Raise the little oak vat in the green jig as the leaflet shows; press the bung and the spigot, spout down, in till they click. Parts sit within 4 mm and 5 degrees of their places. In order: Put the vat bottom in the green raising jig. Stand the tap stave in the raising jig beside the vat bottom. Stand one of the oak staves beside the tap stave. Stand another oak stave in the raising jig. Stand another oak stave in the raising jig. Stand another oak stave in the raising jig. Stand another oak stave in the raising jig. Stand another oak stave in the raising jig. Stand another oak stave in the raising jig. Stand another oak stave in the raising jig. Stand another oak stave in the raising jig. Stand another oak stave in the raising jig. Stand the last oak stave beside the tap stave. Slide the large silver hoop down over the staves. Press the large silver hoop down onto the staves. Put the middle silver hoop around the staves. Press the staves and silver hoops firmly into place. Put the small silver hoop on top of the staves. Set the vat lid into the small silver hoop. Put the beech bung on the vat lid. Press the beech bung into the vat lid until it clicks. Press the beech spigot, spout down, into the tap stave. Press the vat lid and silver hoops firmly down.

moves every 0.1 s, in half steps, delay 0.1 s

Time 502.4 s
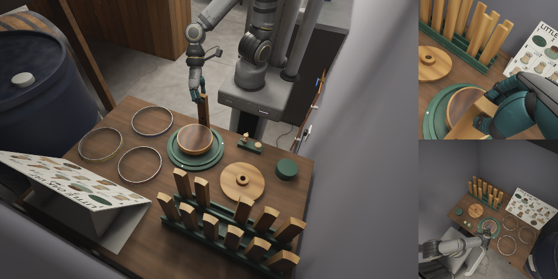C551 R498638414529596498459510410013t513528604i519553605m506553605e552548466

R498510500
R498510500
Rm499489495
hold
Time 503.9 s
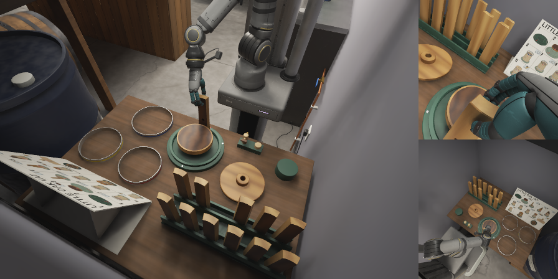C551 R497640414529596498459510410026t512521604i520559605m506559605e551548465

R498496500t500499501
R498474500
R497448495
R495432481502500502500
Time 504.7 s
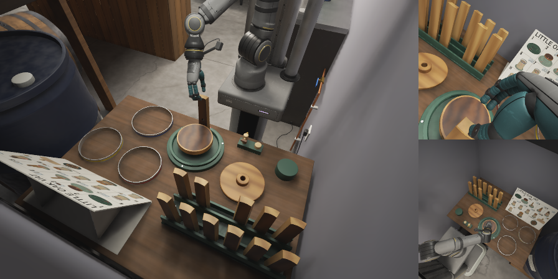C551 R496628408527596499458510410032t512517605i520561605m505561605e554549467

R469506327503498517500
R471508323503500517500
R471506323501500518500
R471506323501500518500
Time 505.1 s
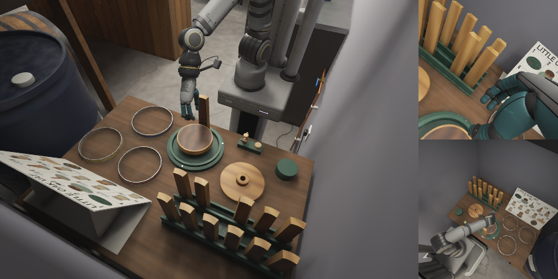C551 R491628381519598503458510410032t512517605i520561605m505561605e542549454

R471506323501500518500
R471508327501500518500
R473512338501500516500
R479524375502500514500
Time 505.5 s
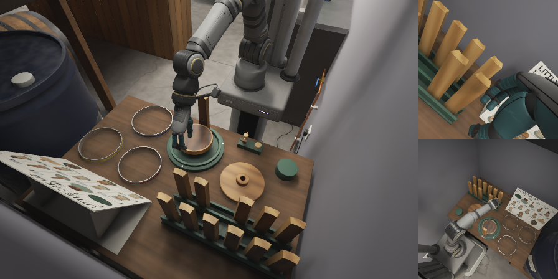C551 R486629352509599505458508410032t512517605i520561605m505561605e532555436

R485536419
R492532460
R494520485
hold
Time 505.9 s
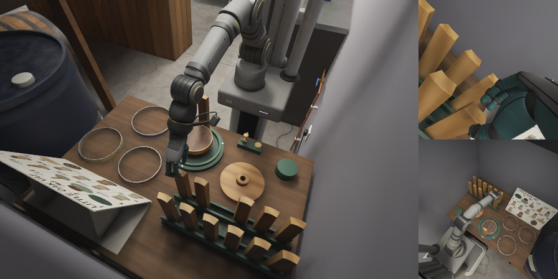C551 R483634336504600506457507410032t512517605i520561605m505561605e528564423

hold
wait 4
R500500502
hold
hold
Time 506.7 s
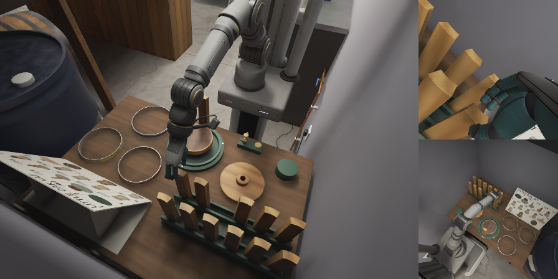C551 R483635335503600505457506410032t512517605i520561605m505561605e528564422

hold
R500514500
R500528500
R500540500
R498540500t500504500i500498500m500497500
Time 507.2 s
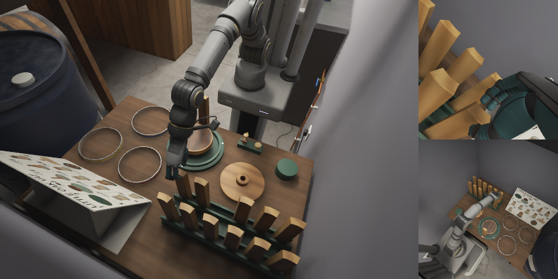C551 R483637335503600506457506410032t512517605i520561605m505561605e528564422

R498528502t500510500i500492500m500491500
Rt500513500i500489500m500488500
Rt500506500i500489500m500492500
R500500500t500501499i500495500m500499499
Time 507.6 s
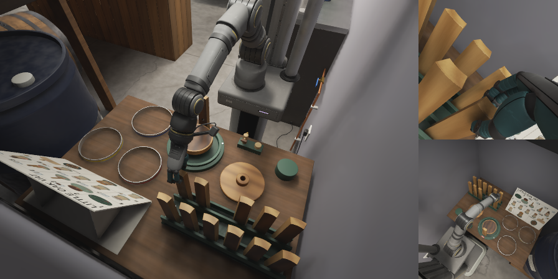C551 R483642335503600505457506410018t512525605i520555605m505554606e527566421

Rt501508497i500499499m500497498
Rt502519494i499496498m500494497
Rt503526490i498492496m500489495
R500496500t503525490i498489496m499488495
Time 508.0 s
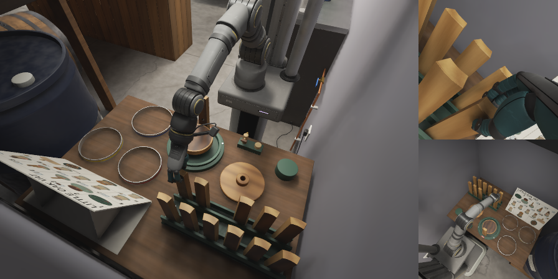C551 R483642335503600505457506410014t513527604i520553605m505553605e527566421

R500476500
R500452502
R501434506
R506430515
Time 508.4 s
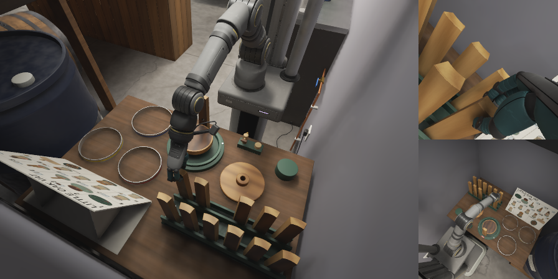C551 R483639335503600505457506410013t513528604i520553605m505553605e528565421

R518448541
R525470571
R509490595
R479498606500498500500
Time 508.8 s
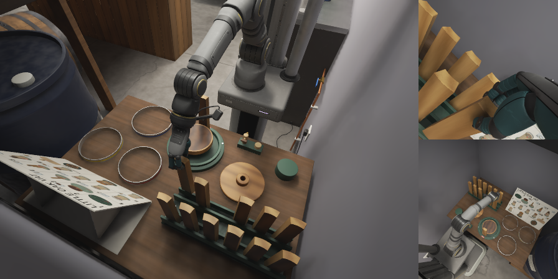C551 R485630341503600505457506410013t513528604i520553605m504553605e531559428

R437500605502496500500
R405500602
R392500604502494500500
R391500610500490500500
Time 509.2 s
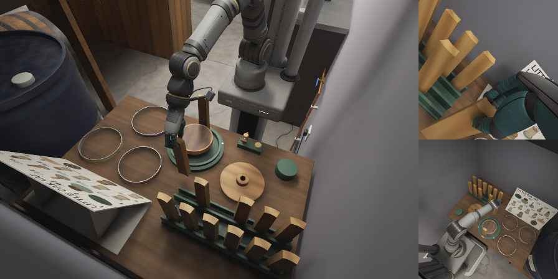C551 R478630358502600505459506409009t513530604i519552605m504551605e531554438

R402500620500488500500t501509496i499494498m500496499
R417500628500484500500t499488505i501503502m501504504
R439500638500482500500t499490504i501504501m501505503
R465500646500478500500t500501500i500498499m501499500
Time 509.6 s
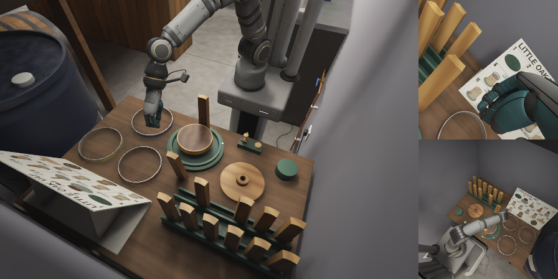C551 R461630378502600505464506407000t514541600i519548604m504544603e526554444

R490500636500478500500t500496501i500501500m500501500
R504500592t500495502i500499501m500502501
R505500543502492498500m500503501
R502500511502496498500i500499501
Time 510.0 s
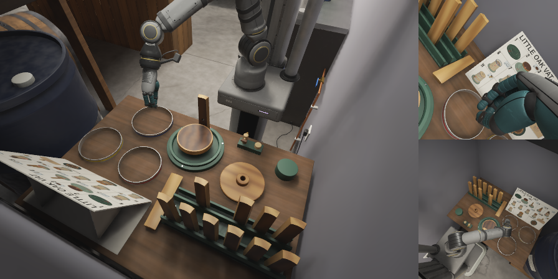C551 R457630400501600505475505403002t513534603i520549605m505547604e527552452

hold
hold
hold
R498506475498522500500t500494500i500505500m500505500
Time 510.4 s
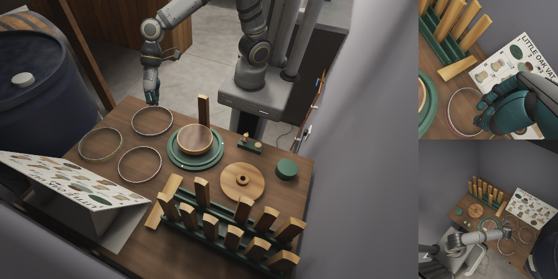C551 R458630401501600506477506403006t513530605i520548606m505548605e527552452

R496514447494544497500t500489500i500511500m500511500
R497524415492572497500t500484500i500516500m500516501
R496530396491588494500t500482500i500518500m500518501
R500534389491598494500t500482500i500518500m500518500
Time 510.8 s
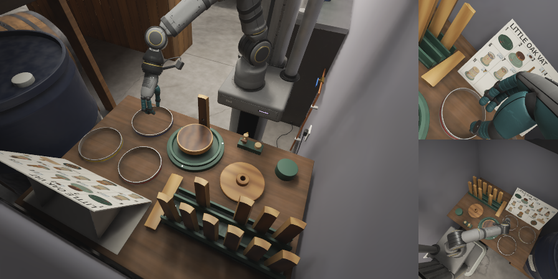C551 R457633392504600503452505412030t513518605i520561606m505561606e527552450

R500536387488598496500
R509544392488598498500
R518554400488600498500m500502500
R531566410488602498500
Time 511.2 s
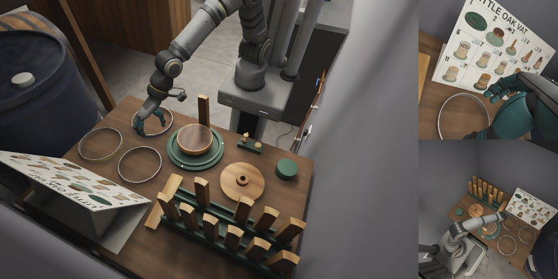C551 R458640374508600494413504452060t513504605i520576606m505576605e529555437

R541578419490604500500
R549586431489604502500
R552592439491600503500
R546590455492578501500
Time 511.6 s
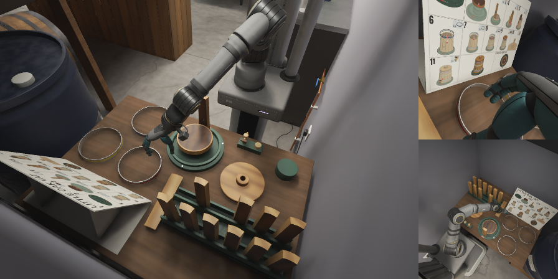C551 R466655360503599484401505516061t513503605i520576606m505576605e545572409

R533588469496548501500
R523586481
R516586488
R513584494
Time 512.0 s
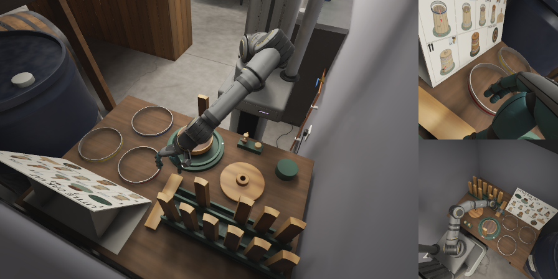C551 R470668355498598482407505536061t513503605i520576606m505576605e549583402

R511578496
R507558497
hold
R500512500498500500500
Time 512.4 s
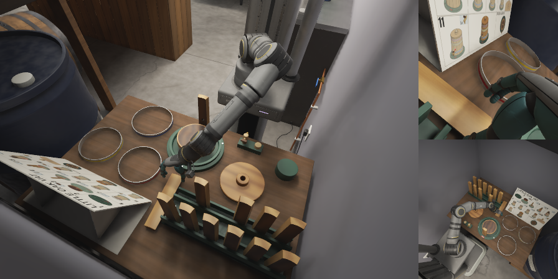C551 R472680354498598482407505536061t513503605i520576606m505576605e549591398

hold
hold
hold
R500510502
R500520502
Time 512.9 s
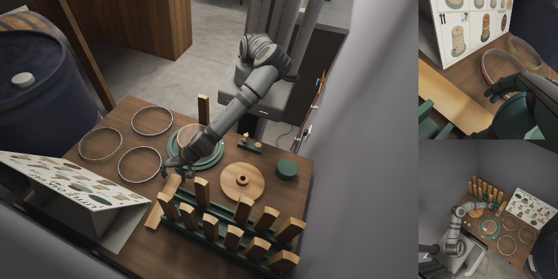C551 R472681354498598481407505536061t513503605i520576606m505576605e549591398

R498530502
R498534502
R498534502
R498532502
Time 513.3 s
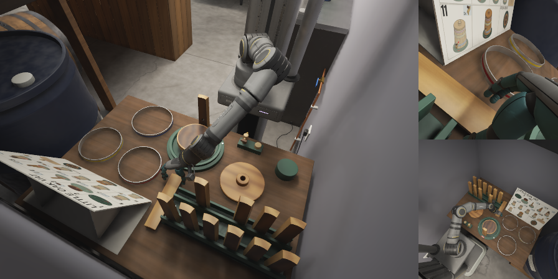C551 R472685355498598481407505536061t513503605i520576606m505576605e549594397

R500522502
hold
hold
Rt500502500i500499500m500497500
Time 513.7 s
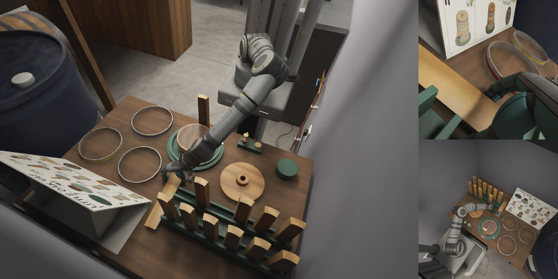C551 R472689355498598481407505536061t513503605i520576606m506576605e548597396

Rt500508500i500493500m500491500
R500504500t500511500i500490500m499488501
Rt500511500i500490500m499488501
Rt500502500i500500499m499498500
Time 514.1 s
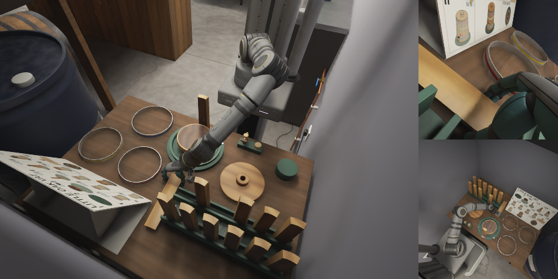C551 R472689355498598481407505536049t513509605i520570606m506571605e548597396

Rt501512498i500496499m500495499
Rt502523495i499490498m499490497
Rt502528492i499485498m499486496
R502500500t502525493m499486497
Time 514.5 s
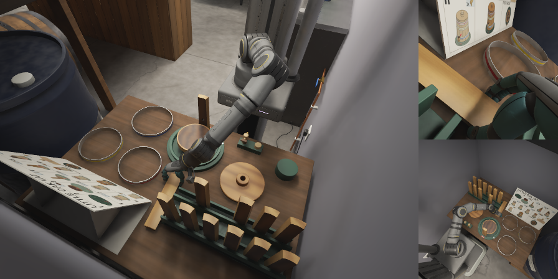C551 R472689355498598481407505536040t513515604i520567605m506567605e548597396

R502486502t502527492i499483497m500483496
R504470503
R501456504t502524493i499485498m500486497
R503450507t501516496i499490498m499490498
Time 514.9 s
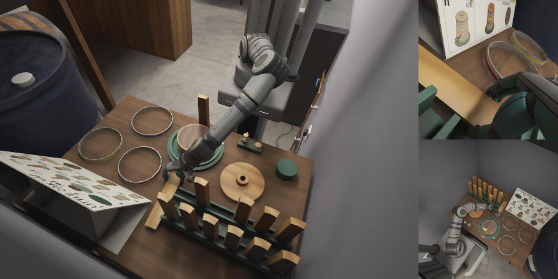C551 R472688355498598481407505536038t513516604i520566605m506566605e549596397

R502448511t501515497i499491499m499491499
R504448513t501516497
R509450522t501518496
R515454533i499490499
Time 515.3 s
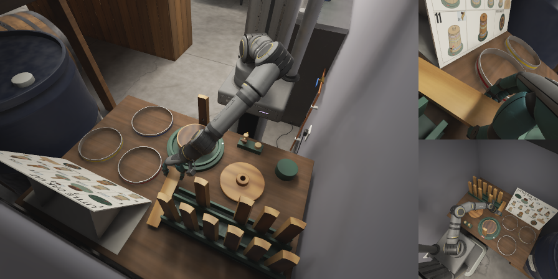C551 R473679356498598481407505536039t513515604i520566605m505565605e550589399

R519456544m500492498
R524458550
R526460555t501518496
R527462557
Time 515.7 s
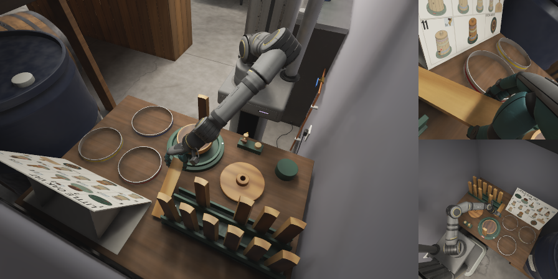C551 R476672363498598481407505536038t513515604i520566606m505564605e554581403

R526464555
R524468550
R515478535
Rt500517496
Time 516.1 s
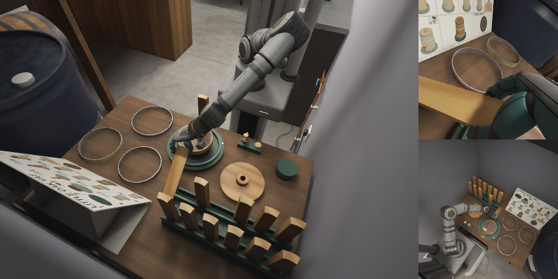C551 R480666372498598481407505536038t513515604i520566606m505564605e560573409

hold
hold
Rt500516497
hold
R505498509500504500500i499491498m500494498
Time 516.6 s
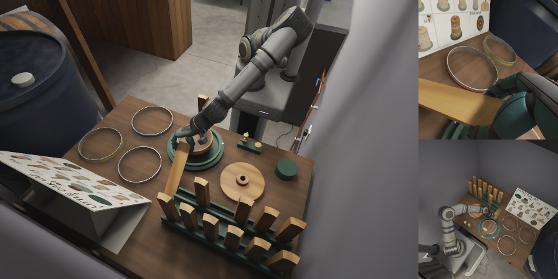C551 R481664374498598481407505536038t513515604i520566606m505564605e561572411

R515498523500508500500t500515497
R525496536500512500500m500494499
R530496543500514500500t501517497i500491499m500493499
R531496545500516500500t502519496i500490499m500492499
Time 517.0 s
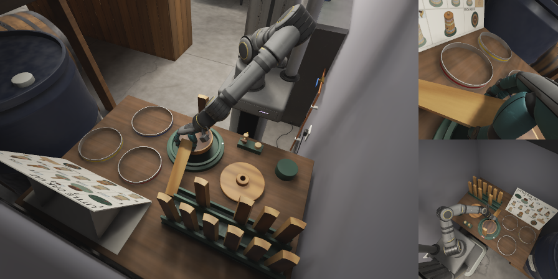C551 R484664378497598482409505540038t512515604i519566605m505564605e563571412

R532498544500518498500
R530502541500518498500
R527504535500520500500t502517496
R524508530500520500500t502516497i499491498m499493498
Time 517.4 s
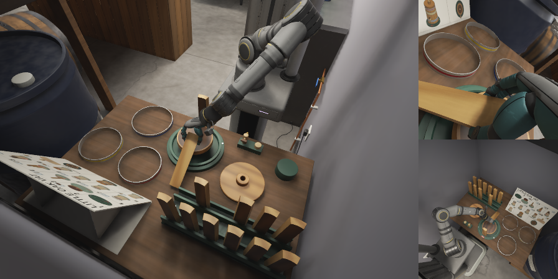C551 R489664385496598482413506549037t512515604i520566605m506564605e568569415

R522508526500522500500t503515497
R521510524500522500500i499492499m499494499
R521512522500522500500
R521514522502526500500i499491499m500494498
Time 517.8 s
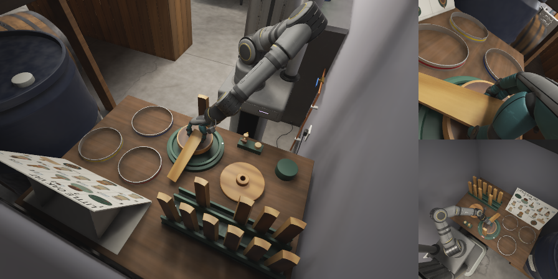C551 R493666389493598482420505560038t513515604i520566605m505564605e572570416

R521514518502530498500t501516497m500493498
R520514515500536498500m500492498
R520514513500542498500
R518514511500548500500t501513498i499493499m500494498
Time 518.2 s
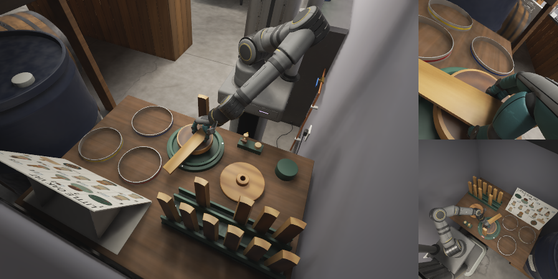C551 R497668392491598484432505573037t513515604i520565605m506564605e574573415

R517514507500550500500t501510499i499495500m500495499
R516512501500552500500
R513508496500554498500t502510499m499496499
R509506491500556498500t502509499
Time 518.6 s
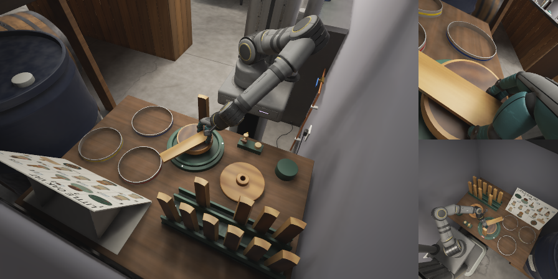C551 R500670393486598487456505589037t512515604i520565606m506564605e575578412

R506504487500556498500t502508499i500496499
R504502485500556500500t501507499m500496499
R503502482500558500500t501508499
R503502482500558500500t501509499m500495499
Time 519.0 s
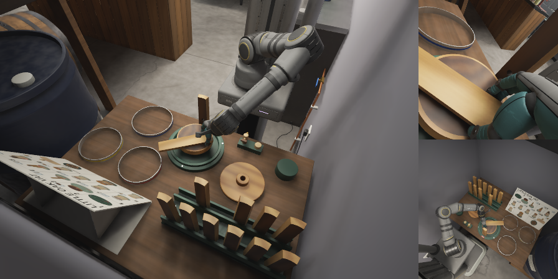C551 R501671391483598492487505599037t513515604i520565605m506564605e571582407

R501502482500558498500
R499502480498556498500t501511498i499495499
R495502479498556500500t502512497i499494499m499494498
R493502479498556500500t502513497
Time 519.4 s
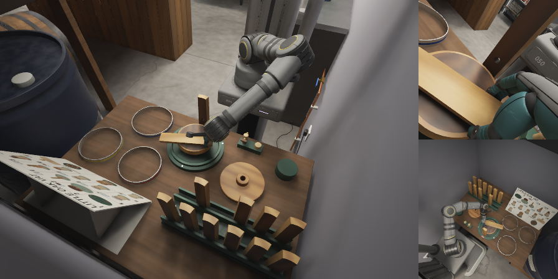C551 R501671388481598499524505597036t513516604i520564605m506564605e563588401

R491502480500556500500t502514497i499492499m499492498
R491502480500556500500t502517497i499491499m500491498
R491502482500552500500t502518496i499490498m500490498
R492502485498542500500
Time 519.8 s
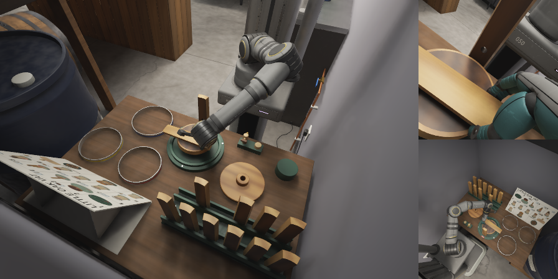C551 R500671385482598505550505586036t513516604i519564605m506564605e557591399

Rt502517497i500491499
Rt502515497i500493499m499492498
Rt502514497
Rt502513498i499494499m499493499
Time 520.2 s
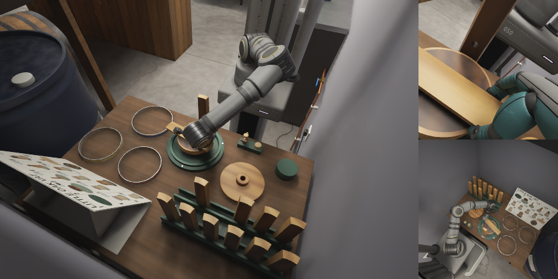C551 R500671384483598507562505578036t513516604i520564605m506564605e552592398

Rt502512498m499494499
Rt502511498i499495499
R498504500
Rt501509499i500496500m500496500
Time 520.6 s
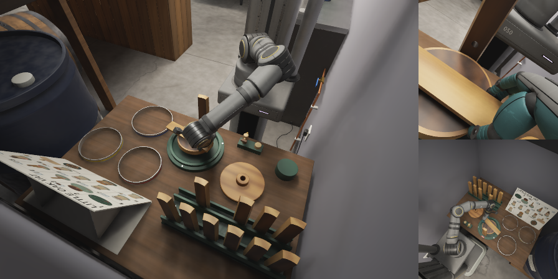C551 R500671384483598507562505578036t513515604i520564605m506564605e552592398

R498506500t500503500i500499500m500499500
Rt500499500i500501500m500501500
Rt500499500m500502500
R498504500t500499500i500502500m500503501
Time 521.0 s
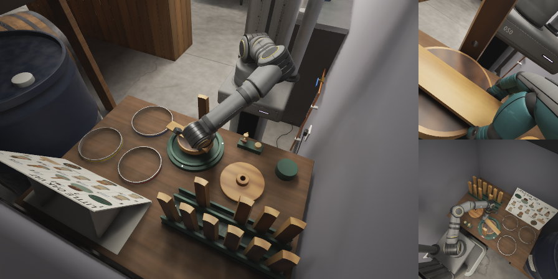C551 R500671384483598507562505578039t513513604i520565605m506564604e552592398

Rt500498500i500503500m500504501
Rt500494500i500506500m500508501
Rt500491499i500507500m499512501
Rt500491500i500506500m499514502
Rt500495500m499514502
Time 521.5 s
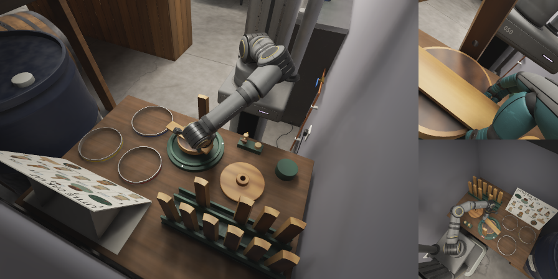C551 R500671383483598507562505578048t513508604i520570605m506567603e552592398

Rt500499500m499512502
Rt500502500m499510501
R498500502
R498480502m500505501
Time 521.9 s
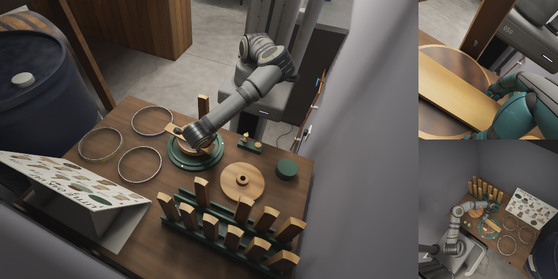C551 R500671383483598507563505578059t512504604i520573605m505577605e552592398

R498456502t500503500i500496500m501500500
R493436507496496501500t500509500i500491500m501490500e512468512
R484430514490492498500t500511500i500494500
R465440529473476494500t500505500i500495500m500488500
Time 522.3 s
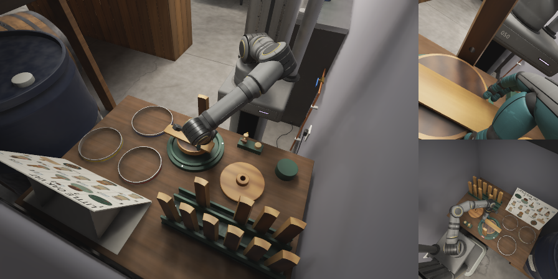C551 R499666384483598507562506578054t512508604i520570605m505578605e553589399

R444454544453458488500t500503500i500496500m500490500
R428466557439444486500t500502500m500495500
R419472566433438485500t500499500i501500500m500499500
R414478567432436485500t501507499i500496500m500497499
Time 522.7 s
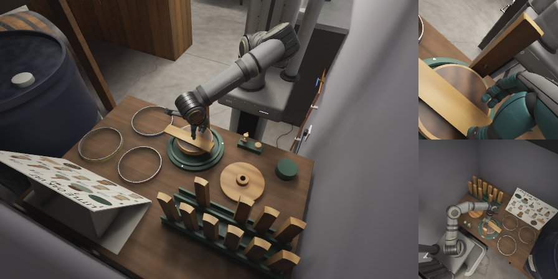C551 R492657389489598482547521586038t513514604i520564605m505565605e552577405

R412482567432434485500t500501500i500499500m500498500
R415488565432434485500t500506499i499497499m500496499
R415498563430434485500t500499500i500501500m500499500
R420510560430436485500
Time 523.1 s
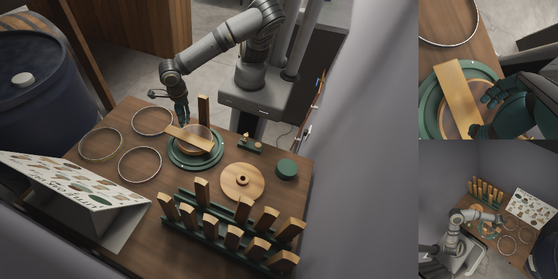C551 R479654399512583445518552583033t513517604i520562605m505563605e539565417

R422522556429436487500
R427536553429436487500
R429548551428436484500
R431558550428436484500
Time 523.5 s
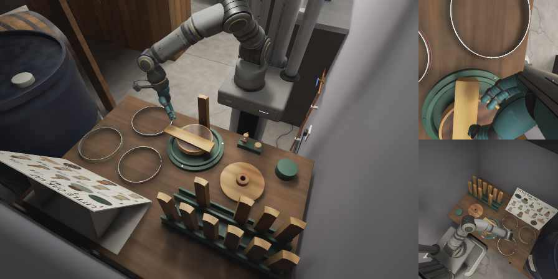C551 R465656409547550427496584555033t513517604i520563605m505562605e511572426

R438562547428438484500
R454562535437446486500
R473560520449456488500
R500554500467472493500
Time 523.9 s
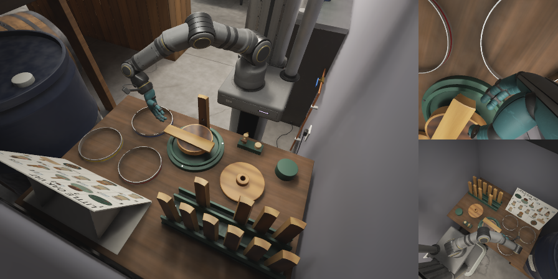C551 R457664416572521434491597520034t513517604i520563605m505562605e494588434

R518548487e486546498
R521532485494496499500
hold
hold
